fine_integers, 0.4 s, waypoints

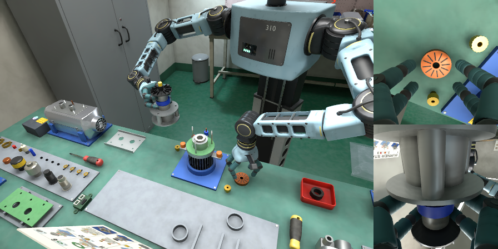R 461 -172 285, 10 99 0, -99 10 0, 41, tips 18 -29 130, 19 28 130, -19 25 130, -19 -26 130. L 358 139 53, 0 0 -100, 81 -59 0, 52, tips 19 34 131, 19 -34 131, -19 -34 131, -19 34 131. Base. Camera 825 423 693, -49 -62 -61, -75 66 -8
46071,-17183,28498,-11326,12588,11318,4120,1845,-2930,13042,1857,2809,13020,-1857,2491,12963,-1857,-2585,13023,35757,13880,5306,-27961,-14264,-12,5248,1853,3441,13124,1857,-3427,13080,-1857,-3427,13098,-1857,3402,13092,0,0,0

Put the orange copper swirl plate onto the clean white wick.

46039,-17151,28622,-11327,12580,11316,2600,1810,-493,12312,1957,-981,11128,-1757,-911,11359,-1757,813,11426,35749,13938,2685,-27964,-14270,-21,5368,1853,3475,13126,1857,-3518,13084,-1857,-3514,13102,-1857,3490,13096,-7,9,-1
